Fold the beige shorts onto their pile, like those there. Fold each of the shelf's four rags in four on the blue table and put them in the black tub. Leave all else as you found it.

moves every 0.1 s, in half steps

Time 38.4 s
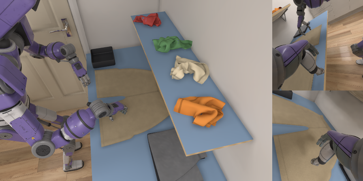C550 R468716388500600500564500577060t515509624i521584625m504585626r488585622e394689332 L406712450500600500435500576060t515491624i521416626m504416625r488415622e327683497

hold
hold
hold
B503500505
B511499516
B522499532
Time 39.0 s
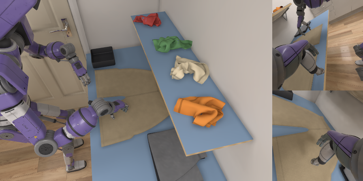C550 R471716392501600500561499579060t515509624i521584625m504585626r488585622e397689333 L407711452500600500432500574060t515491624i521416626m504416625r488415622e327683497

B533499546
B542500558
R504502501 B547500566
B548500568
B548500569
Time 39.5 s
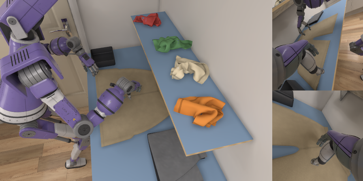C550 R492716432500600500541500591060t515509624i521584625m504585626r488585622e431689355 L416712475500600500417500556060t515491624i521416626m504416625r488415622e327683500

B545500564
B539499556
B531499545
B521500530
B510500515
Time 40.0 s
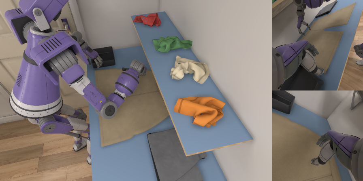C550 R502717463500600500525500597060t515509624i521584625m504585626r488585622e457689380 L419712493500600500409500541060t515491624i521416626m504416625r488415622e327683502

hold
L496498497
hold
hold
hold
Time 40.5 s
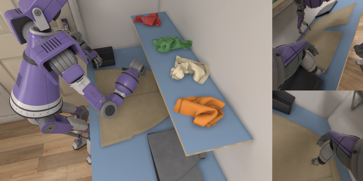C550 R501716463500600500525500597060t515509624i521584625m504585626r488585622e457689380 L418712493500600500409500541060t515491624i521416626m504416625r488415622e327683502

hold
hold
R512504510500498500500 L500504502
R524510523500494500500 L501510506
R538514534500490500500 L502516509500498500500
R547514541500488500500 L500518510
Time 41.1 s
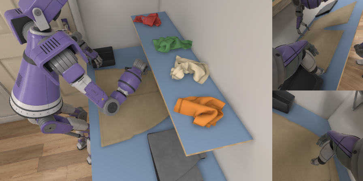C550 R506718467500600500521500598060t515509624i521584625m504585626r488585622e461687385 L419713494500600500408500540060t515491624i521416626m504416625r488415622e326683501

R556514547500488500500 L500522510
R560516552500486500500 L502524511
R561514552500486500500 L504524511
R562512550500490498500 L502524511
R562510550500490498500 L502522509
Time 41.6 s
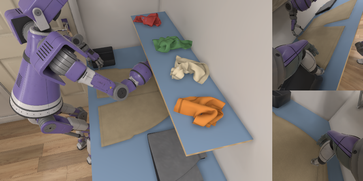C550 R523722481499600499509501600060t515509624i521584625m504585626r488585622e473678404 L419720497500600500408500540060t515491624i521416626m504416625r488415622e326683501

R555508545502490498500 L501522506
R544506535502494498500 L501516506
R532504524500496498500 L501512504
R516500513
R505500505
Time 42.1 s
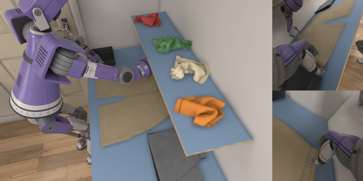C550 R533724489500600500502500600060t515509624i521584625m504585626r488585622e480667418 L419724498500600500408500540060t515491624i521416626m504416625r488415622e326683500

L500500500
hold
hold
R500500500500496500500 L500504500
R500502502500494500500 L500508500
R499506504500492500500 L500514500
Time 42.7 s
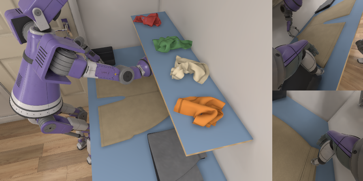C550 R533724489500600500500500600060t515509624i521584625m504585626r488585622e480666419 L419725498500600500408500540060t515491624i521416626m504416625r488415622e326683500

R500512502500488500500 L500518500
R500518502500486500500 L500520500
R500520502500488500500 L500520500
R500518500 L500516500
R500518500 L500512500
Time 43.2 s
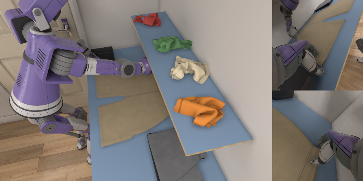C550 R533729490500600500490500600060t515509624i521584625m504585626r488585622e482659425 L419730498500600500408500540060t515491624i521416626m504416625r488415622e326684499

R500516500 L500508500
R500510500 L500506500
R500506500
hold
Li500499500
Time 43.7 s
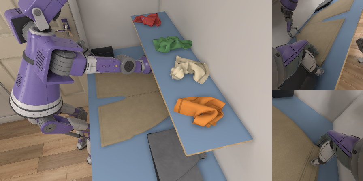C550 R533731490500600500490500600060t515509624i521584625m504585626r488585622e482656428 L420731498500600500408500540059t515491624i521416626m504416625r488415622e326684498

hold
Rt499504500i500497500m500497499r500497500 Lt500497500i500502500m500502500r500503500
Rt500506500i500495500m500495499r500495500 Lt500495500i500505500m500505500r500505500
Ri500495500m500495500r500495500 Lr500505500
Ri500495500m500495500r500495500 Lt500496500i500505500m500505500r500505500
Rt499505500i500495500m500495500r500495500 Lt500496500i500505500m500505500r500505500
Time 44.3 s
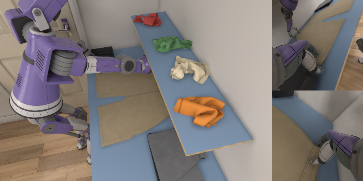C550 R533731490500600500490500600053t516510624i521579625m504579625r488579622e482656428 L420731498501600500408501540052t515486624i521419626m504419625r488420622e326684498

Rt499505500i500495500m500495500r500495500 Lt500496500i500505500m500505500r500505500
Rt499501500i500495500m500495500r500495500 Lt500496500i500505500m500505500r500505500
Ri500495500m500495500r500495500 Lt500496500i500505500m500505500r500505500
Ri500495500m500495500r500495500 Lt500496500i500505500m500505500r500505500
Ri500495500m500495500r500495500 Lt500496500i500506500m500505500r500505500
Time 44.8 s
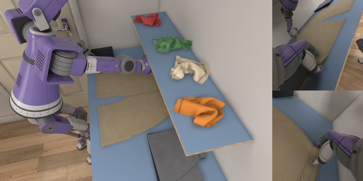C550 R533731490500600500490500600046t515510624i521571625m504571625r488571622e482656428 L420731498501600500408501540042t515480624i521422626m504424625r488428622e326684498

Ri500495500m500495500r500495500 Lt500496500m500505500r500505500
Ri500495500m500495500r500495500 Lt500496500i500506500m500505500r500505500
Ri500495500m500495500r500495500 Lt500496500i500502499m500505500r500505500
Ri500495500m500495500r500495500 Lt500496500m500505500r500505500
Ri500495500m500495500r500495500 Lt500495500m500506500r500505500
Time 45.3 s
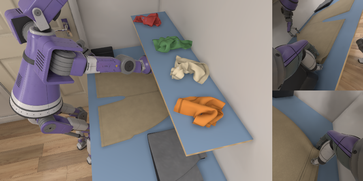C550 R533731490500600500490500600039t515510624i521564625m504564625r488563622e482656428 L420731498501600500408501540033t515475625i521424625m504429626r488436622e326684498

Ri500495500m500495500r500495500 Lt500495500m500503500r500505500
Ri500495500m500495500r500495500 Lt500495499m500501499r500505500
Ri500494500m500495500r500495500 Lt499496500r500505500
Ri500494500m500495500r500495500 Lt499496500r500505500
Ri500494500m500494500r500494500 Li500499500m500501500r500505500
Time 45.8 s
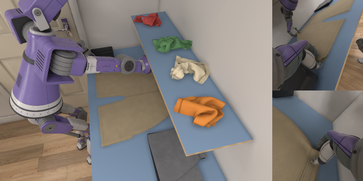C550 R533731490500600500490500600031t515510624i521557626m504557626r488556622e482656428 L420731498501600500408501540027t515468624i521424625m504429625r488444622e326684498

Ri500493499m500494499r500494500 Lt500496500m500500501r500505500
Ri500493499m500494500r500494500 Lt500496500r500506500
Ri500494499m500495500r500495500 Lt500496500r500506500
Rt500507500m500497500 Lt500496500
Rt501524497i499491496m500496497 Lt500496500
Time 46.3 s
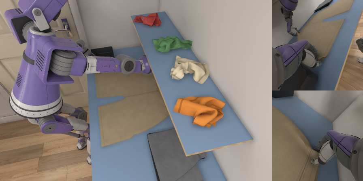C550 R533731490500600500490500600023t515511624i521549625m504549626r488547622e482656428 L420731498501600500408501540022t515463625i521423625m504428626r488452622e326684498

Rt502539491i498484492m501492495 Lt500496500
Rt504547484i497479488m501489493 Lt500495500
Rt503537485i497481489m501490495 Lt500494500
Rt503536485 Lt500494500
Rt503537484
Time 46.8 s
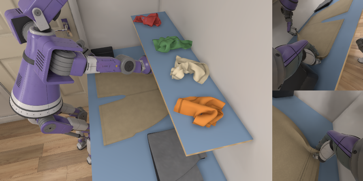C550 R533731490500600500490500600001t516528623i521545624m504544623r488547622e482656428 L420731498501600500408500540015t515456625i521423625m504429626r488453622e326684498

Rt504538483 Lt501494497i500504500m500503499r499486500
Lt503478490i500514498m500510498r500481500
Rt504538483 Lt505466481i500522495m500514496
Lt504468481i499522494m501514496
hold
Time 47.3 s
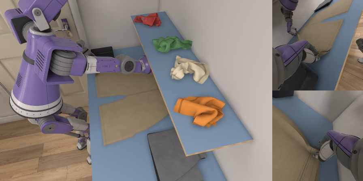C550 R533731490500600500490500600001t516529623i521545624m504544624r488547622e482656428 L420731498501600500408500540000t517444621i521429625m504430625r487438621e326684498

Rt504539482
Lt504472482i500521494m500515495r500498501
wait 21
R500500498502500500500 L500494498500502502500
R498494498506500499500 L501482496500504502500
R499486494511500498500 L505468493500508500500
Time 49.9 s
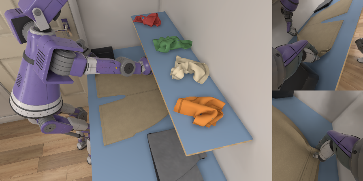C550 R533730490501600502490498600001t517529624i521546624m504545624r488547622e481660425 L420729497500600500409500541000t517443621i521428625m504430626r487438621e326684499

R500480492515500497500 L507458487500512500500
R498476489517500495500 L507452483498514500500e515498515
R500476488517500495500 L506452481496518497500e515498515
R501474486517498497500 L507450475497520495500
R501474486517498497500 L507452473495520495500m500515495
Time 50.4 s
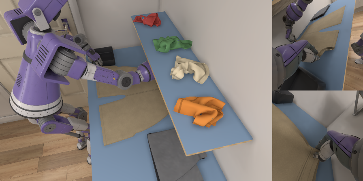C550 R533723487505599517490484598001t517530624i521546624m504545624r488547622e478671413 L422716492502600499416503554000t517443621i521428625m504430626r487438621e330683504

R501474486519498497500 L507454471494520497500
R501478486516498499500 L507460473494520497500
R501486492510498500500 L505474483496512497500m501515495
hold
Lt504472481
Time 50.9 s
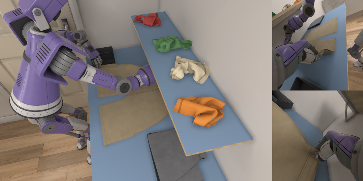C550 R533719485506596528488473595001t517530624i521546624m504545624r488547622e477674408 L423707487504600495424507564000t517443621i521428625m504431626r488438621e334682507

hold
hold
R501492494506500499500 L505484485496510497500
R500480488514498499500 L510466469495518495500
R501476482517498497500 L513460462497520495500
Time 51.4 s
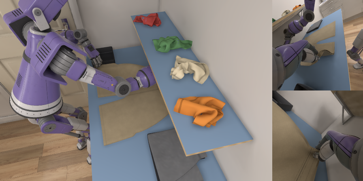C550 R533715484506594535487466593001t517530624i521546624m504545624r488547622e476675406 L424703482506600492430510571000t517443621i521428625m504431626r488438621e337683508

R503478482517498497500 L512462459495518495500
R503480484517498497500 L512466459494518497500
R503478484514498499500 L514466460495520495500
R503478484514498499500 L514470460495518495500
R503482484513498498500 L511474461494516497500
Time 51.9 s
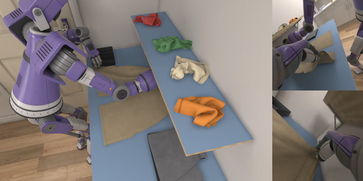C550 R534710480508588548485454587001t517530624i521546624m504545624r488547622e474678401 L428694471509599487444516581000t517443621i521428625m504431626r488438621e348684509

R502486488511498498500 L508480469496512497500e534510492
R501490492508500500500 L506488479498508498500e524508492
Rm502490494 L504494489
hold
hold
R500500500
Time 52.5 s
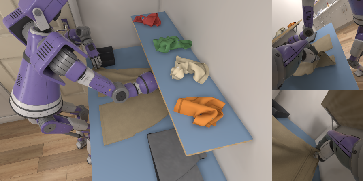C550 R534708479508585552484450585001t517530624i521546624m504545624r488547622e473679399 L429691467509598485448517584000t517443621i521428625m504431626r488438621e354686508

hold
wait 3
B498497500
B495492500
B492487500
B490481500
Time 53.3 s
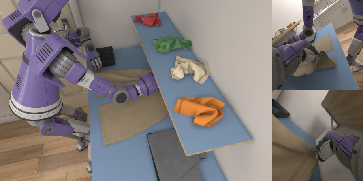C550 R535708474508585552484450585001t517530624i521546624m504545624r488547622e474679395 L430691463509598485448517584000t517443621i521428625m504431626r488438621e354686505

B487476500
B485472500
B483469500
R500498498 B481466500
B480465500
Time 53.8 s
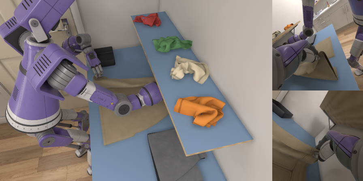C550 R539708456508585552484450585001t517530624i521546624m504545625r488547622e478679378 L434691444509598485448517584000t517443621i521428625m504431626r488438621e358686488

B480464500
B481465500
B481466500
B482468500
B484471500
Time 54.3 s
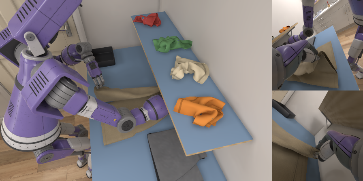C550 R544708434508585552484450585001t517530624i521546624m504545625r488547622e483679357 L439691423509599485448517584000t517443621i521428625m504431626r488438621e363686466

B486474500
B487477500
B490482500
B493487500
B497493500
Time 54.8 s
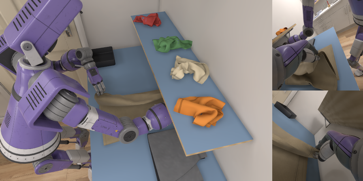C550 R547708423508585552484450585001t517530624i521546624m504545625r488547622e486679344 L442691411509599486448517584000t517443621i521428625m504431626r488438621e366686454

hold
hold
hold
hold
hold
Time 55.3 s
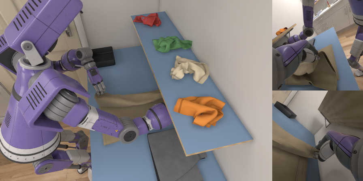C550 R547708423508585552484450585001t517530624i521546624m504545625r488547622e486679344 L442691412509598485448517584000t517443621i521428625m504431626r488438621e366686453

hold
hold
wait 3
R500500498 L502500490502502500500
R503500496 L506500479504506501500
R503500494 L509502465504510503500
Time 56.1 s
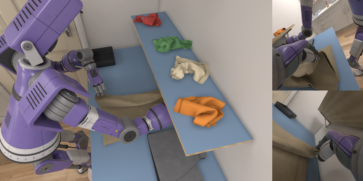C550 R547708423508585552484450585001t517530624i521546624m504545625r488547622e486679344 L443692409508599487450516585000t517443621i521428625m504431626r488438621e368686453

R503502493500498500500 L510504457506512503500
R504504491 L513506452507514503500
R506502491500498500500 L513508450509516504500
R506504489 L514510446507516503500
R506506489500498500500 L512512447507516503500
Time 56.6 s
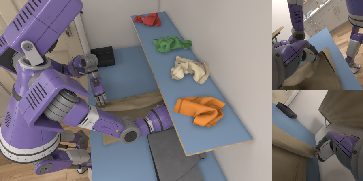C550 R548709420507585552483450585001t517530624i521546624m504545625r488547622e487678343 L446694395503600493462507592000t517443621i521428625m504431626r488438621e382688448

R504508489500498500500 L512514449508516501500
R506508489 L513516450508516501500
R506508489500498500500 L514518448509516504500e548496481
R506508489 L514520448509516504500e552486491
R504510489500498500500 L513522450511516504500e555480500
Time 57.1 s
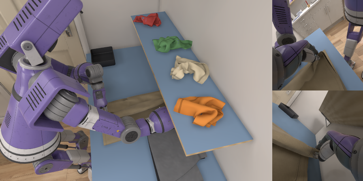C550 R550711417506585552482450585001t517530624i521546624m504545625r488547622e488677343 L449699382500600503477497597000t517443621i521428625m504431626r488438621e395687443

R505512487 L513524454512516502500e556478496
R507512487 L510526455514514503500e548486483
R507514487502500498500 L510532455516514503500
R505518487504500501500 L510536457516512501500
R505520487 L510538459516512501500
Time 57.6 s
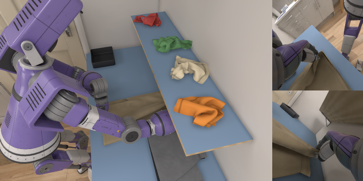C550 R551715413505584553481448584001t517530624i521546624m504545625r488547622e489676342 L452708370499598518489482598000t517443621i521428625m504431626r488438621e408683437

R506520489 L509538463516512501500e537488474
R506522489502500500500 L509540465516512501500i500522493e541480479
R504522489 L508544467516512501500e529492467
R504522489 L508544467516510501500e521500455
R504526491 L506542469514510501500m500515494
